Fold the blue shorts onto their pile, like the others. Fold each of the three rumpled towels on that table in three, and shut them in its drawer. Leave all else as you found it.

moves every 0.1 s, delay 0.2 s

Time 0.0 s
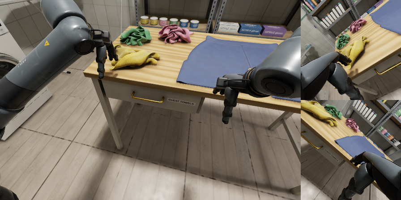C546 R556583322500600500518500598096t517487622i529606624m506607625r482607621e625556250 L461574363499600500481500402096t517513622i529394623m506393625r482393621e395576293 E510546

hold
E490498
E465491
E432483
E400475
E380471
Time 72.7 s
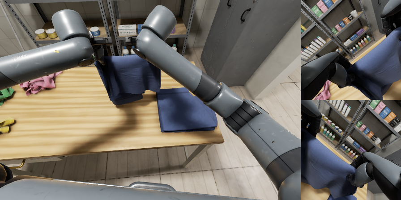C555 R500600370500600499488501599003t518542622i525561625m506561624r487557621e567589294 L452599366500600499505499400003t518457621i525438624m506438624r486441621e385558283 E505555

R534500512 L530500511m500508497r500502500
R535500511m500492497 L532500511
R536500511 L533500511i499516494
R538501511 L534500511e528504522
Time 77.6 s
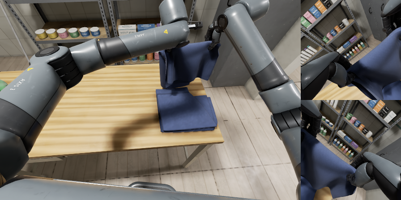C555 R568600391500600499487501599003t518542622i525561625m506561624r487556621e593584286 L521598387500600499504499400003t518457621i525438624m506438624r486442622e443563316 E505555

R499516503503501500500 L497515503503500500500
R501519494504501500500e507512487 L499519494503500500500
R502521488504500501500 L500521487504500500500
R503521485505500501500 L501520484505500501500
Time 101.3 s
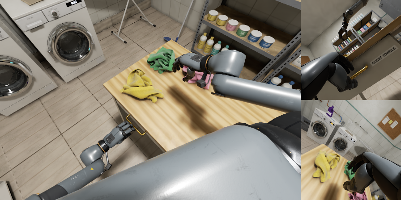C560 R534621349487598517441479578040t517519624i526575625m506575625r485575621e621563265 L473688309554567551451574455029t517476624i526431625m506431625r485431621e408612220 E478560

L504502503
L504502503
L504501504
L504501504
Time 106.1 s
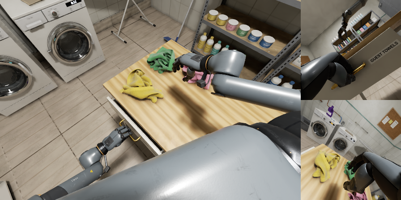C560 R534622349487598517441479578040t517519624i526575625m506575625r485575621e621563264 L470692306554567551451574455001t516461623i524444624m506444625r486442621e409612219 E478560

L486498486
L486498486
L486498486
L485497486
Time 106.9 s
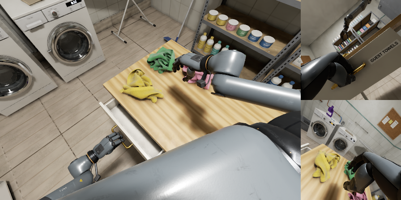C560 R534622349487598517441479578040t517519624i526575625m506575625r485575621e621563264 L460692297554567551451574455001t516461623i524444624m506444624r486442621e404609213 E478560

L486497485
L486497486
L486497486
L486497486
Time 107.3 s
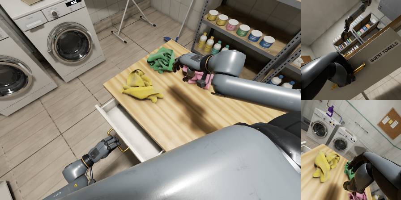C560 R534622349487598517441479578040t517519624i526575625m506575625r485575621e621563264 L455692292554567551451574455001t516461623i524444624m506444625r486442621e402607210 E478560

L486497486
L486497485
L485497485499500500500
L486497485
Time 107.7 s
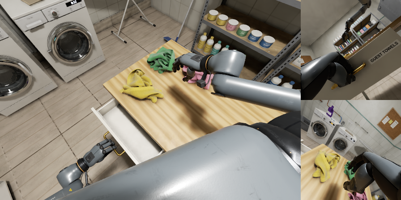C560 R534622349487598517441479578040t517519624i526575625m506575625r485575621e621563264 L450692288554567551451574455001t516461623i524444624m506444625r486442621e400606208 E478560

L486497485
L486497486
L486497486
L486497485
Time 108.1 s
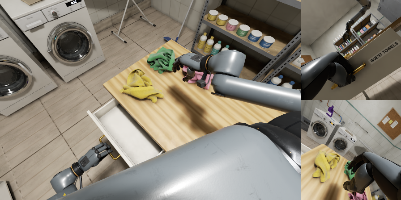C560 R534622349487598517441479578040t517519624i526575625m506575625r485575621e621563264 L446692283554568550451574454001t516461623i524444624m506444624r486442621e398604206 E478560

L486497485
L486497485
L486497486
L487497486
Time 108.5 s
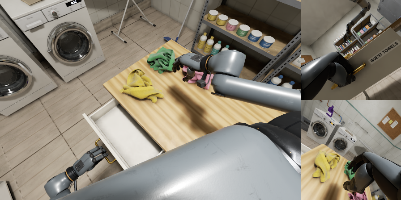C560 R534622349487598517441479578040t517519624i526575625m506575625r485575621e621563264 L441692279554567550451574454001t516461623i524444624m506444625r486442621e397602204 E478560

L489497488
L491497490
L493497492
hold
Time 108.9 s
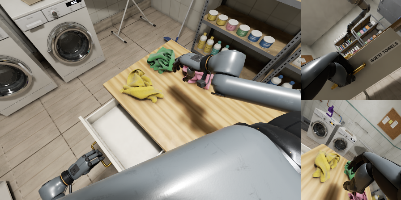C560 R534622349487598517441479578040t517519624i526575625m506575625r485575621e621563264 L437692275554568550451574454001t516461623i524444624m506444624r486442621e396601203 E478560

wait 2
L496497495
L495497493
L493497492
L493497492
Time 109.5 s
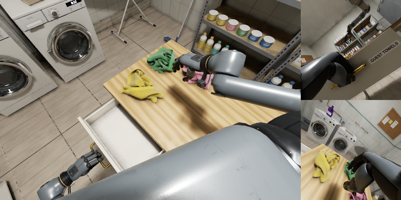C560 R534622349487598517441479578040t517519624i526575625m506575625r485575621e621563264 L436692274554567550451574454001t516461623i524444624m506444624r486442621e395601202 E478560

L493496492
L493496491
L493497491
L493497492
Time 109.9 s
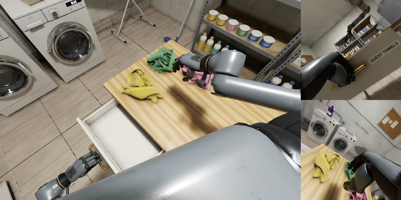C560 R534622349487598517441479578040t517519624i526575625m506575625r485575621e621563264 L434692273554568550450574454001t516461623i524444624m506444624r486442621e395600202 E478560

L493496492
L493496492499500500500
L493496492
L493497492500500500500
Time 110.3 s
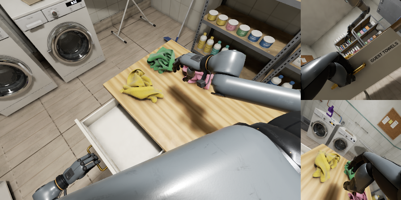C560 R534622349487598517441479578040t517519624i526575625m506575625r485575621e621563264 L432692271554568550450574454001t516461623i524444624m506444624r486442621e395599201 E478560

L493497491
L493496491
L493496491
L493497492
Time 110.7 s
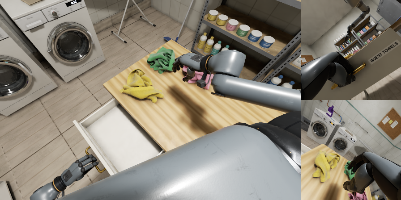C560 R534622349487598517441479578040t517519624i526575625m506575625r485575621e621563264 L430693270554568550450573454001t516461623i524444624m506444624r486442621e394599201 E478560

L493496492
L493496492
L493496491
L493497492500500500500
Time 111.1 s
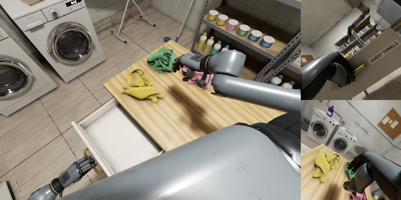C560 R534622349487598517441479578040t517519624i526575625m506575625r485575621e621563264 L429692268554568550450573454001t516461623i524444624m506444624r486442621e394598200 E478560

L493497492
L493496492
L493496491499500500500
L493497492
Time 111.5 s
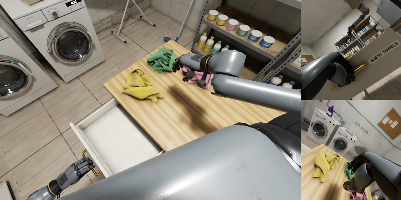C560 R534622349487598517441479578040t517519624i526575625m506575625r485575621e621563264 L427693266554568550450573454001t516461623i524444624m506444624r486442621e394598200 E478560

L493497492500500500500
L493496492
L493496491
L493497491
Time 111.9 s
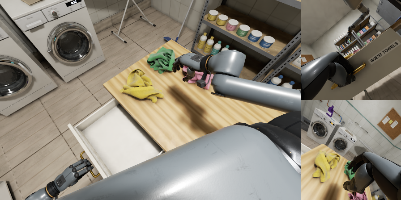C560 R534622349487598517441479578040t517519624i526575625m506575625r485575621e621563264 L425693264554569549450573453001t516461623i524444624m506444624r486442621e394598199 E478560

L492497491
L493497492
L493497492
L493497492
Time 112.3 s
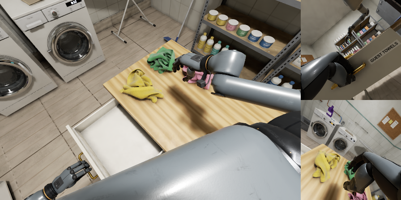C560 R534622349487598517441479578040t517519624i526575625m506575625r485575621e621563264 L423693263554569549450573453001t516461623i524444624m506444624r486442621e394597199 E478560

L492497491499500501500
L492496491
L493497491
L493497492
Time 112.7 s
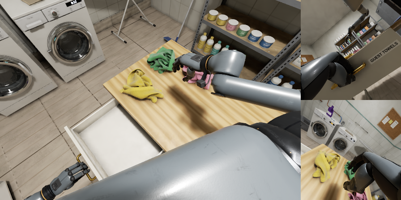C560 R534622349487598517441479578040t517519624i526575625m506575625r485575621e621563264 L422693261554569549450573453001t516461623i524444624m506444624r486442621e393597198 E478560

L493497492
L493497492
L493497492
L492497491
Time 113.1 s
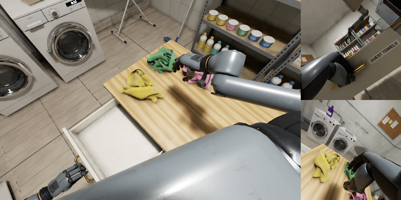C560 R534622349487598517441479578040t517519624i526575625m506575625r485575621e621563264 L419693259553569549449572453001t516461623i524444624m506444624r486442621e393596198 E478560

L492497491
L493496492
L493496492
L493497492499500501500
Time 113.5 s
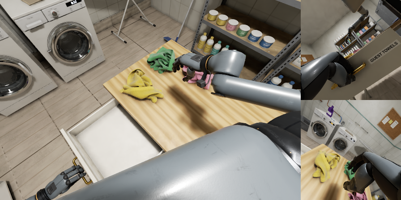C560 R534622349487598517441479578040t517519624i526575625m506575625r485575621e621563264 L417693258553569549449572453001t516461623i524444624m506444624r486442621e393596198 E478560

L493497492
L492496491
L492497491
L500500499500500500500
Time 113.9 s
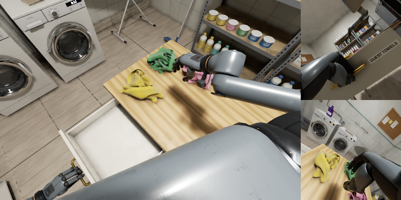C560 R534622349487598517441479578040t517519624i526575625m506575625r485575621e621563264 L416693256552570548448571453001t516461623i524444624m506444625r486442621e393596197 E478560

hold
hold
hold
hold
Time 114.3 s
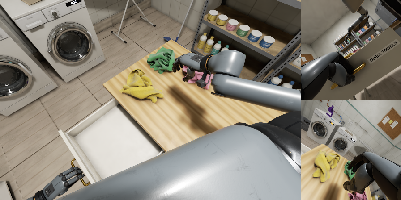C560 R534622349487598517441479578040t517519624i526575625m506575625r485575621e621563265 L416693257553570548448571453000t516460623i524444624m506444624r486442621e393596198 E478560

L500500500
hold
hold
hold
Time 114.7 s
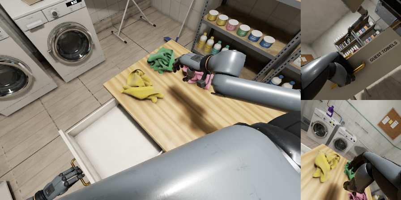C560 R534622349487598517441479578040t517519624i526575625m506575625r485575621e621563264 L416693257553570548448571453000t516460623i524444624m506444624r486442621e393596198 E478560

hold
L500499499t502486495i499508497m500504498r500502499
L499498499t499500500i500501500m500501500r500500501
L499498498t500501500i500499500m500499500r500499500
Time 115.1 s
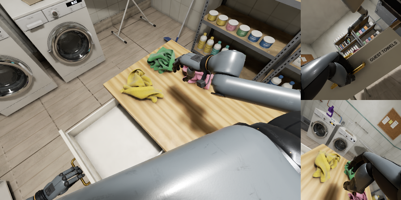C560 R534622349487598517441479578040t517519624i526575625m506575625r485575621e621563265 L416693257553570548448571453000t516460623i524444624m506444624r486442621e393596198 E478560

L499498499t500501500i500499500m500498500r500498500
Lt500501499i500498499m500498499r500498499
Lt500501499i500498499m500498499r500497500
Li500498499m500498499r500498500
